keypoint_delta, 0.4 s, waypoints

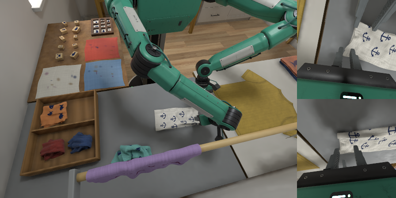R 292 661 297, -11 90 41, -97 -1 -24, 38. L 307 670 384, 12 88 -47, -97 0 -24, 18. Base. Camera 719, 2 85 52, 100 -3 0

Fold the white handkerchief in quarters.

R502500502501500497501500497 L500494497498502503498502503 B500500500
